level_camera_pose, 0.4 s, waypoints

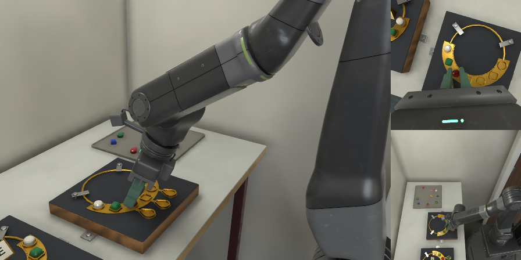R -105 435 615, -39 92 4, 10 -1 100, 16. Base. Camera 1286, 2 42 91, 100 -5 0
R474609404461592504510499600016 B500500500

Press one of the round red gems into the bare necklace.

R474609404463593504510500600000
